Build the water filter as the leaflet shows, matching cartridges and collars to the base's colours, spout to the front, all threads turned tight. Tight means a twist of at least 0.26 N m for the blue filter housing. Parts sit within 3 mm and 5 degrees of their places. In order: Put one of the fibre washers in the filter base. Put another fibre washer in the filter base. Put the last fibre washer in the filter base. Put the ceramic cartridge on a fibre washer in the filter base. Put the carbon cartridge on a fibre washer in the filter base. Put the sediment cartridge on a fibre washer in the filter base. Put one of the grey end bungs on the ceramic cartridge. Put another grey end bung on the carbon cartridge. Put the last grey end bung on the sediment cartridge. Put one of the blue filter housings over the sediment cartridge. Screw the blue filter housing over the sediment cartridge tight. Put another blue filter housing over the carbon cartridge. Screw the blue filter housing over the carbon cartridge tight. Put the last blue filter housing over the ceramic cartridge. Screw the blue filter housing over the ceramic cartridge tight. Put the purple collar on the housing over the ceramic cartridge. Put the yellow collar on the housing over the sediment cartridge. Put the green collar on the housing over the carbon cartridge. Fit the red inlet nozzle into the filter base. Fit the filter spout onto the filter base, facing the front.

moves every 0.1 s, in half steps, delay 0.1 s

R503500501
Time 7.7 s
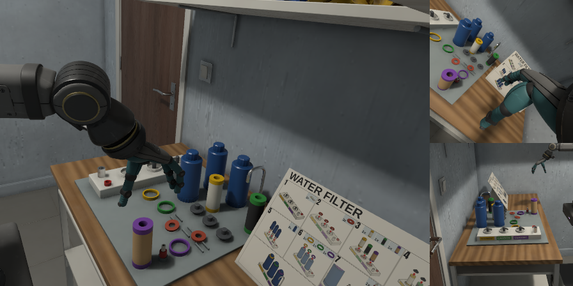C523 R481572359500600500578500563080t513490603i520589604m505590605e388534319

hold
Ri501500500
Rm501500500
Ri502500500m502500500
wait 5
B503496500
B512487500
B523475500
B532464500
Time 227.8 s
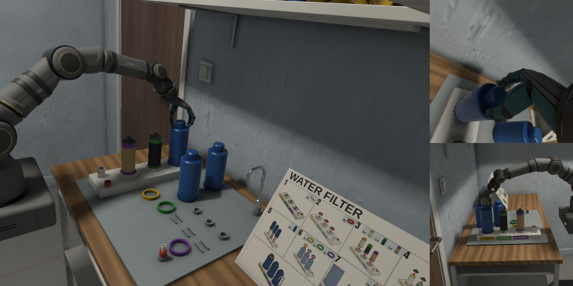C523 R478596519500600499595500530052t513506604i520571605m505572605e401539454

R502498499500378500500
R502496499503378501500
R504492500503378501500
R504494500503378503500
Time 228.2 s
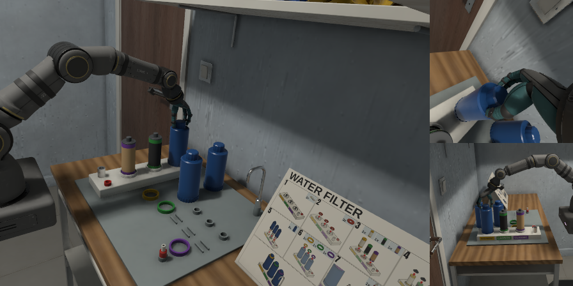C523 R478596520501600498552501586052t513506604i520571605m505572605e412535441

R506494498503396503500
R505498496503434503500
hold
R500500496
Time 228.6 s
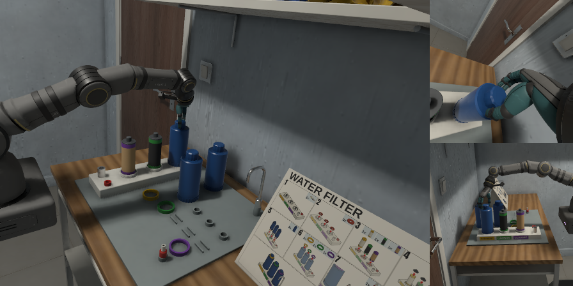C523 R478595520500600500499500600052t513506604i520571605m505572605e425549439

Rt500506500i500495500m500495500
Rt500511500i500489500m500489500
Rt500513500i500488500m500488500
Rt500511500i500490500m500489500
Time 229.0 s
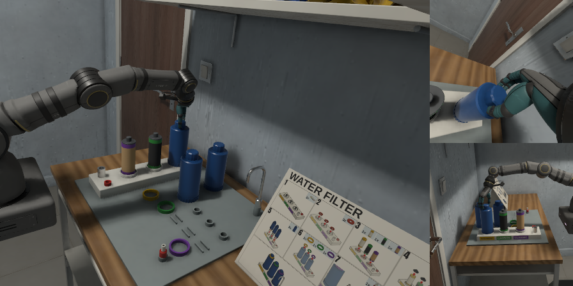C523 R478595519500600500498500600039t513513604i520565605m505565606e425550439

Rt501506499i500498499m500499499
Rt502519496i499492498m500493497
Rt503531490i498486496m500488494
Rt503532490i498485497m500486495
R500498500500518500500t503527492
R498498501500556500500t503523494i499486498m500488497
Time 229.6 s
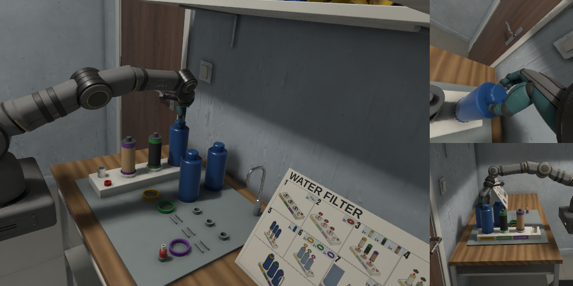C523 R478595519500600500498500600034t512516604i520563605m505563605e425550439

R498500501500592500500
R498502501499614498500t503524493i498487497m500489497
R500502500500620500500t505528492i497486497m500487496
R500502500500622500500t506531490i497484496m499486495
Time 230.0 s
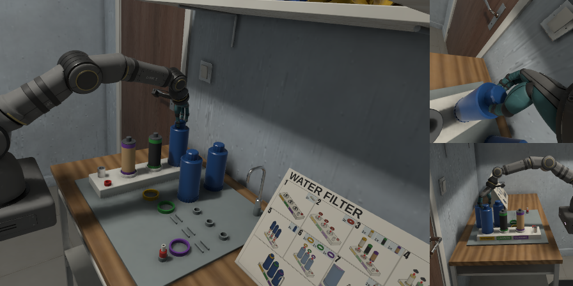C523 R478595519500600499540501592034t511515604i521562605m505562605e418538438

R500500500502624499500t507534488i498483496m499484495
R500500500501624497500
R501500502501622497500i498483495
R501500502499616498500
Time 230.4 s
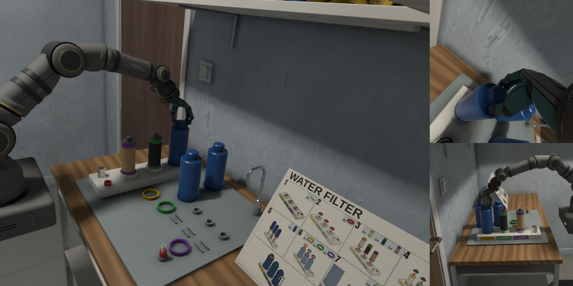C523 R478595519499600500591501542034t511516604i521562605m505562605e404535449

R501500502499602498500
R501500502499568498500
R501500502499534498500
Rt508534488
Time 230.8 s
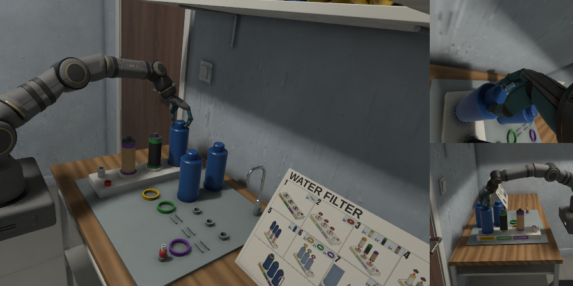C523 R478595519500600500598500482034t510515604i521561605m505561605e403549460

hold
hold
Rt506525493i498488497m500490496
Rt502508499i499497499m500497499
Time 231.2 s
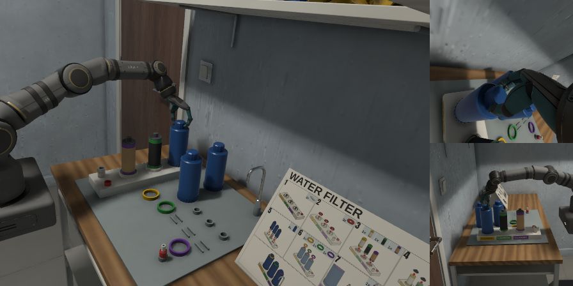C523 R478595519500600500597500478034t511515604i521562605m505561605e404551461

Rt500499500i500501500m500501500
Rt500499500i500501500m500501500
Rt500499500i500502500m500502500
R500500500t500499500i500502500m500502500
Rt501494500i500506500m500506500
Rt503491499i500508500m500509500
Rt503494500i500506500m501506500
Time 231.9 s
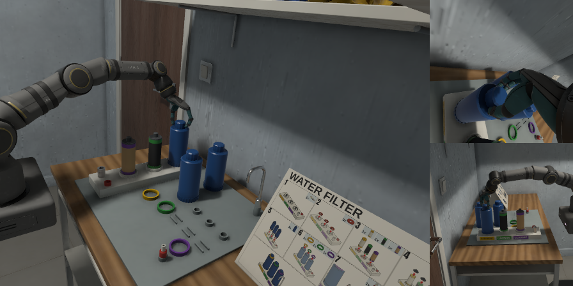C523 R478595520500600500598500478045t510510605i520567605m504567605e404552461

Rt502498500
R501498497500494500500t501501500
R502498499500462500500t500502500
R501498497500428500500
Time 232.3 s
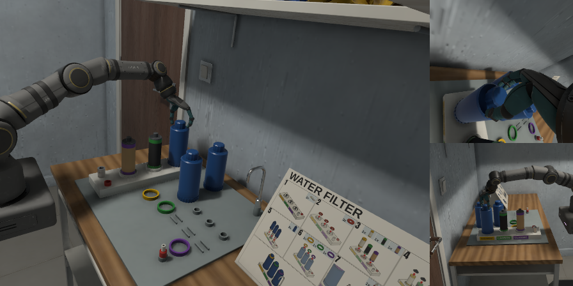C523 R478596520500600500598500480053t513506604i520571605m505572605e404551461

R499498498500400500500
R498500496500388500500
R499500498500382500500
R501498497500378500500
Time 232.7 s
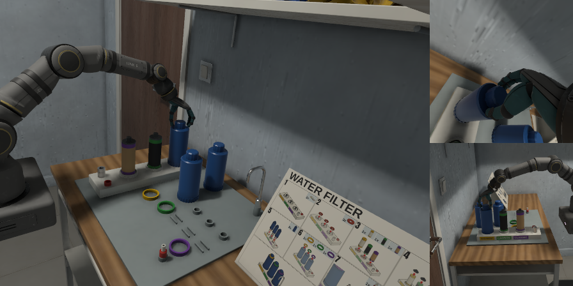C523 R478596519500600499593501536052t513507604i520571605m505572605e402537452

R502496499500378500500
R504496498503378501500
R504494500503378501500
R504494500503380503500
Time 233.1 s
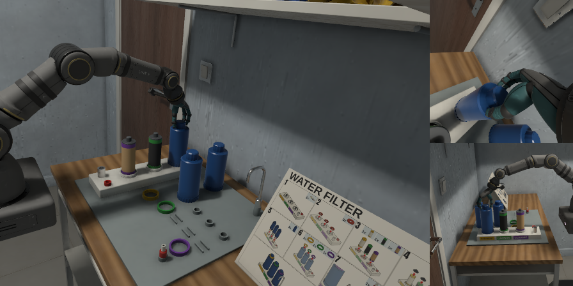C523 R478596520501600498545501589052t513507604i520571605m505572605e414535440

R505496496503410501500
hold
hold
R501498497501496502500t500502500i500498500m500498500
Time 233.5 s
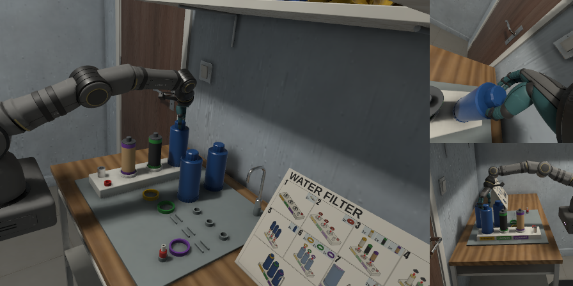C523 R478595520501600500499500600052t513507604i520571605m505572605e425549439

Rt500508500i500492500m500493500
Rt500512500i500488500m500488500
R499500498t500512500i500488500m500488500
Rt500502500i499499500m500499500
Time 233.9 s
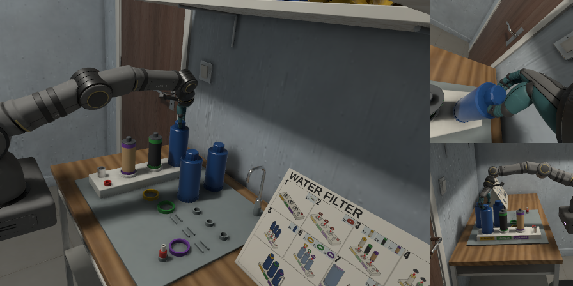C523 R479595520500600500498500600037t513514605i521564605m505563606e425550440

Rt501514498i498494499m500496498
Rt503527492i498488497m500490495
Rt504532490i498484496m499486495
R500500500500504500500
R500498500500528500500t503527492i498483496m500486496
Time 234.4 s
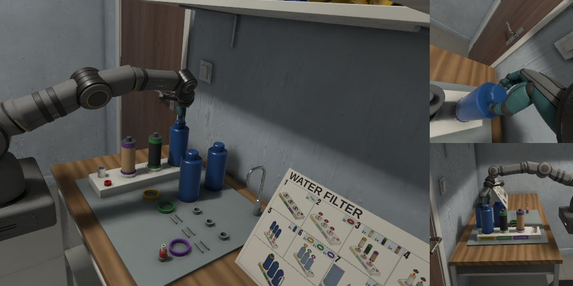C523 R478595519500600500498500600034t512516604i520564605m505563605e425550439

R500500500500560500500t503526492i498484496
R500500500500586500500t503530490i498483496m500486496
R500500500500598500500t503525493i498486497m500488497
R500500500500602500500t504527492i498485497m499487496
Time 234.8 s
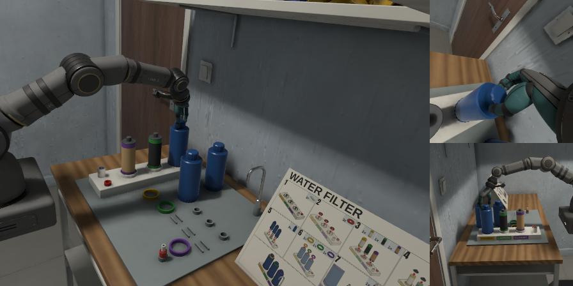C523 R478596519500600499532501595034t511516604i520563605m505562605e421541437

R500500500502602499500t505530490i498483496m500486495
R500500500502596499500t506534488i498482495m499484494
R500500500501586497500
R501500502499580498500t506533488
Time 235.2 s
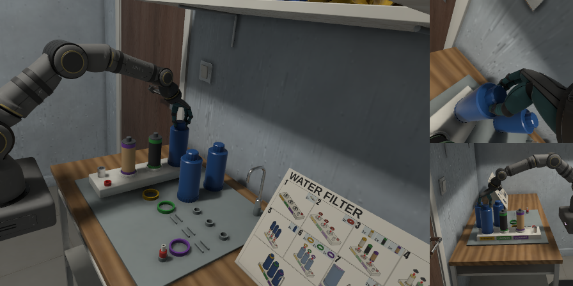C523 R478596519499600500579500561034t511516604i521563605m505562605e408534444

R501500502499578498500
R503500501499576498500
R502500499499576498500
R502500499500576500500
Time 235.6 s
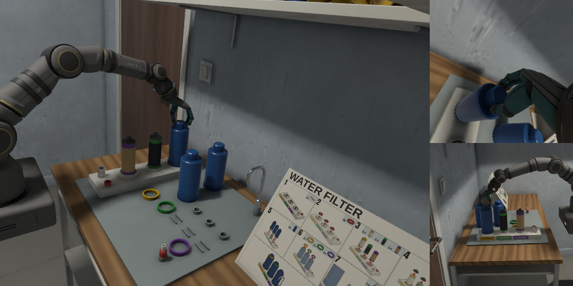C523 R478596520500600500598500520033t507516604i521562605m505562605e401538453

R502500499500576500500t512534488
R501498497500558500500
Rt516534488
Rt518534488
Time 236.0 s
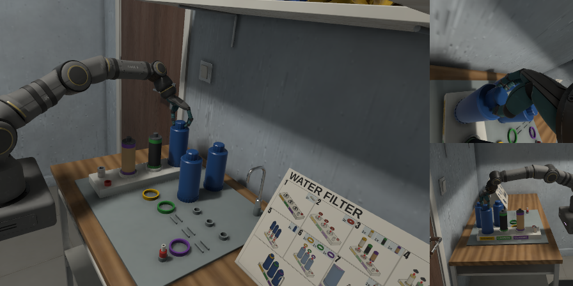C523 R478596520500600500598500481032t503516604i522560605m505562605e403550460

R501498497500504500500
Rt520534488
hold
R501498497500504500500t521534487i496484496
R502498499500514500500
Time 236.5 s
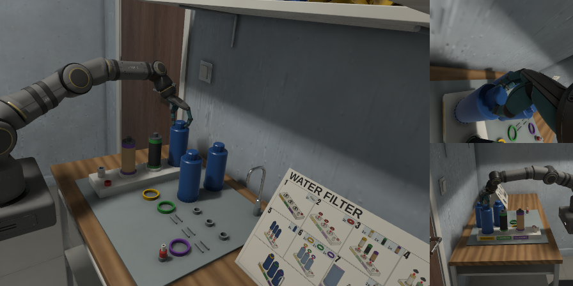C523 R478596520500600500598500479032t504517604i522560605m505562605e404551461

R502498499500524500500t521535486
R499500498500526500500t521535486i495482495e547596504
hold
Rt522534487i496483495m500485495
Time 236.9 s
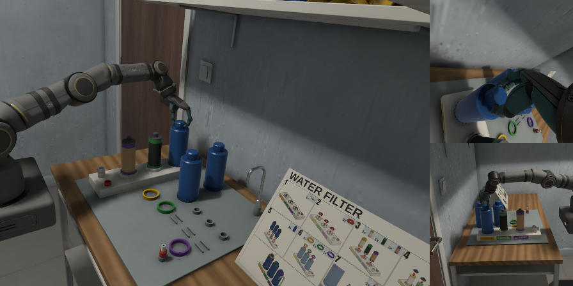C523 R478596519500600499595499470032t505516604i522560605m505561605e408560461

hold
Rt522532488i496484495m500486495
hold
Rt512517497i498492498m499493498
Rt500501500i501500500m499500500
Rt500499500i501501500m500501500
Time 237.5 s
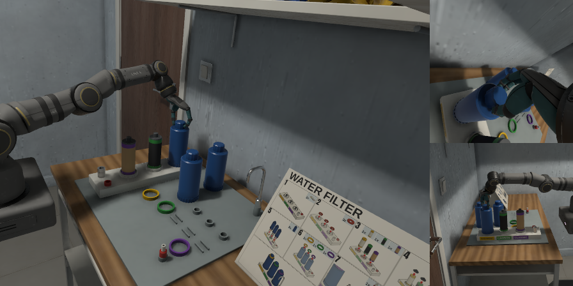C523 R478596519500600499595499468033t504516604i521561605m505562605e410564461

Rt501499500i500501500m500502500
Rt502498500i500502500m500502500
Rt502497500i500502500m500502500
R501500497500502500500t505491500i499508500m500508500
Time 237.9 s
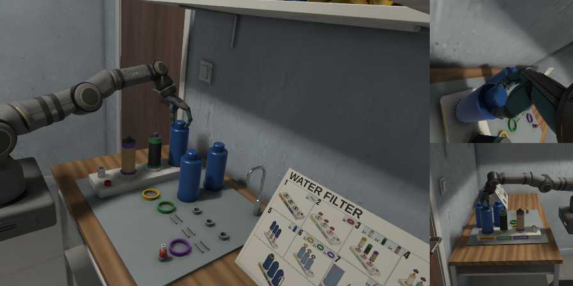C523 R478596519500600500594500467038t504514604i522564605m505564605e410564461

Rt506491500i498512500m501510500
Rt506494501i499508500m501507500
Rt504499501i499502500m501502500
R502494499500496500500t503501501m500499500e487472501
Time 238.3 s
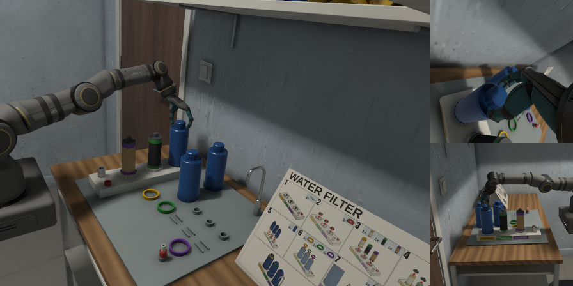C523 R478596519500600500594499466055t510505604i520574605m505573605e410564461

R500492500500488500500
R499486498500478500500t501501500i500499500
R498480496501468502500
R501476497501460502500
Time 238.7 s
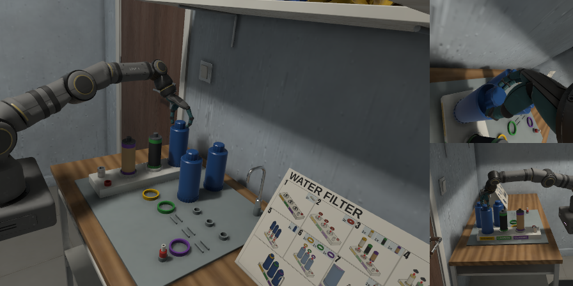C523 R478594519501600499596499474053t512507605i520572605m505572605e406556461

R499472498500456500500
R501470497500454500500
R499464498500454500500
R505450496496456500500t500498500i500501500m500501500
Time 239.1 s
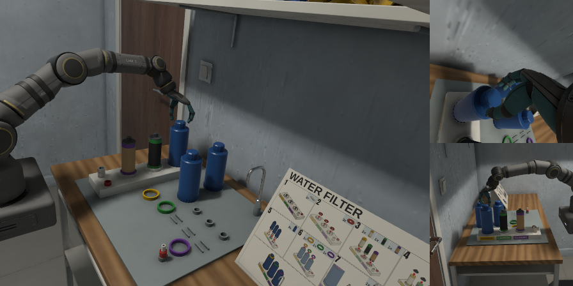C523 R478590519500600499600500499052t512507605i520572605m505572605e401544457

R515424494490458498500
R532412484485458496500
R551426472482458494500
R566454461481458495500
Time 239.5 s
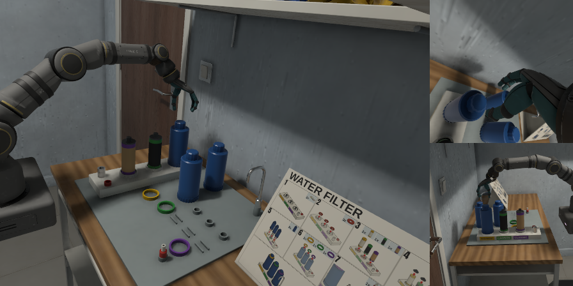C523 R481578518502600494597499525054t512506605i520573605m505573605e403539453

R574482453480458493500
R572500450481458491500
R565512448482458488500
R560520448482458488500
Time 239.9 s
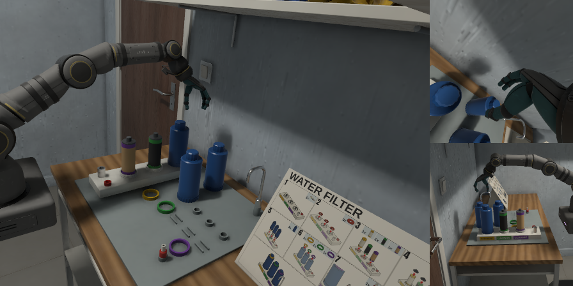C523 R493574510509598483587500549055t512506605i520573605m505573605e411542449

R558530451484460487500
R563540454484460487500
R570552459486458487500
R574564464487460486500
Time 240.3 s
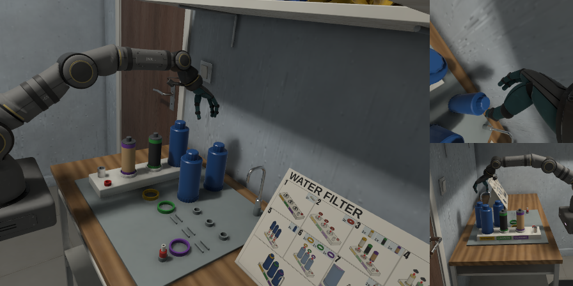C523 R504580501522595477573500568055t512505605i520573605m505573605e414540444

R571570472489462485500
R555570481490468487500
R534562488493476488500
R517546493494484492500
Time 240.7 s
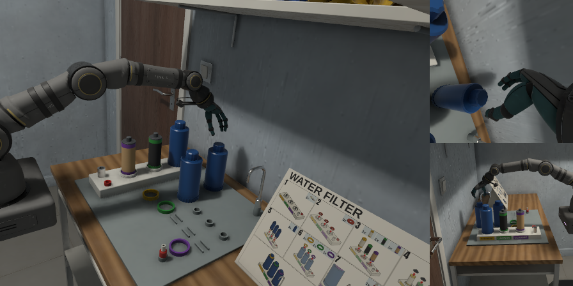C523 R515592497534591477556500583055t512505605i520573605m505573605e422545441

R506526498
R502510499499496498500
hold
hold
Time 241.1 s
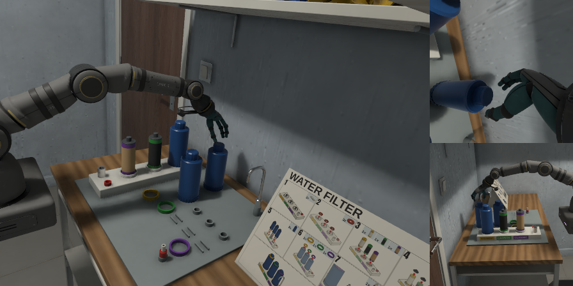C523 R517596496538590477552500586055t512505605i520573605m505573605e423547440

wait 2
R500516500
R499534498501500502500
R499546498
R499542498
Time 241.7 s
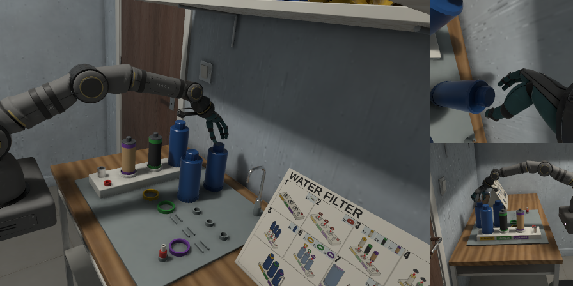C523 R517599496538590477552500586055t512505605i520573605m505573605e423547440

R500524500
R500510500
hold
Rt501502500i500497500m500497500
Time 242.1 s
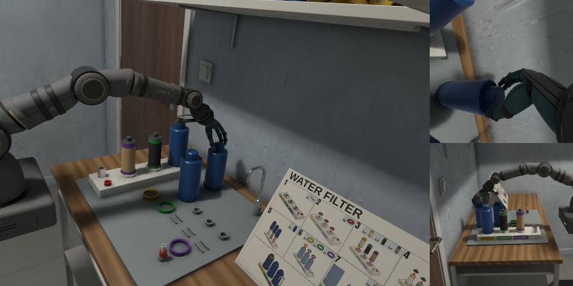C523 R517604496537590477552500586055t512505605i520573605m505573605e424548440

Rt501507500i500492500m500492500
R500500500t501511500i500488500m500488500
Rt500511500i500490500m500489500
Rt500504500i500495500m500495500
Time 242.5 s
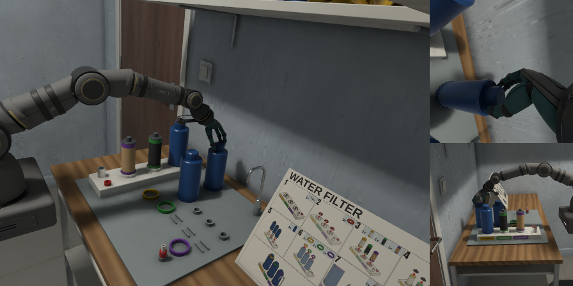C523 R517604496537590477552500586039t513513605i520564606m505564605e424548440

Ri499498499m500499499
R501500497t501510498i499495499m500496498
Rt501519496i499492498m500492497
Rt502520495i499491498
Rt501521495i499488498m500489497
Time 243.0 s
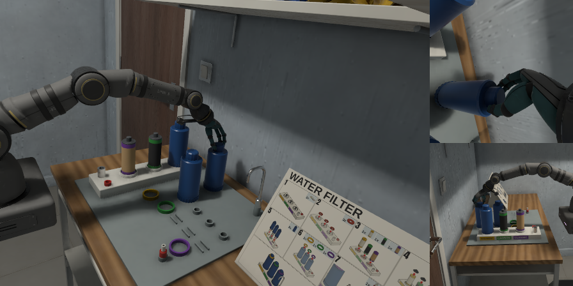C523 R517604496537590477552500586036t513514605i520563605m505563605e424548440

hold
hold
R500478500
R497452499
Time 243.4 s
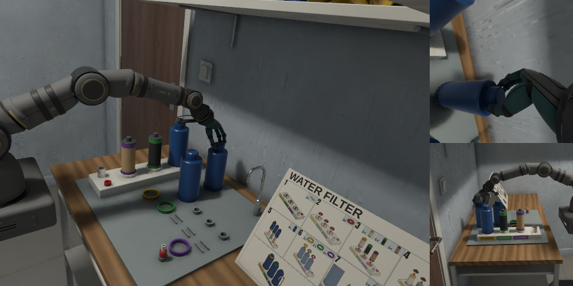C523 R517604496537590477552500586035t513514604i521562605m505562605e424548440

R496416500500496500500
R490390498500492500500
R481374497500488500500
R472368495500484500500
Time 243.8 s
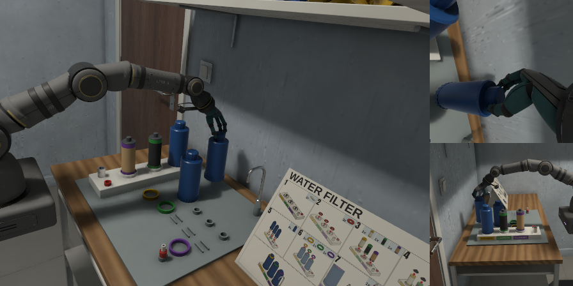C523 R516590496538590478549500587035t513514604i521562605m506562605e423545439

R455372496500480500500
R439382494500474500500
R417398494500468500500
R401414492500464500500
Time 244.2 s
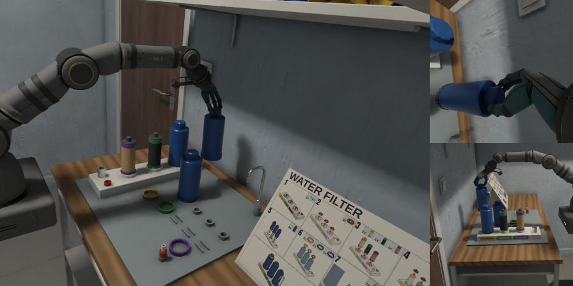C523 R508569496540590483538500593035t513514604i521562605m506562605e419537435

R386430492500460500500
R378442494500456500500
R373450498501454502500
R374456506501454502500
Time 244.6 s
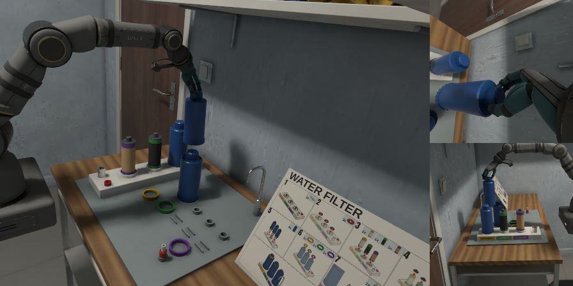C523 R489557495544590494514500599035t513514604i521562605m506562605e407523425

R378460515499454503500
R387468525498454501500
R399486528498456501500
R416508527501462502500
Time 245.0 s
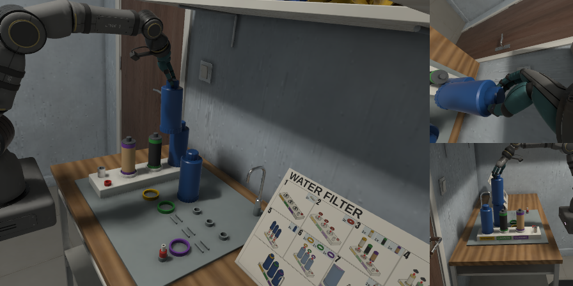C523 R468551499544590506487500599035t513514604i521562605m506562605e397516419

R441522521501470502500
R464526513501478502500
R483518507501486502500
hold
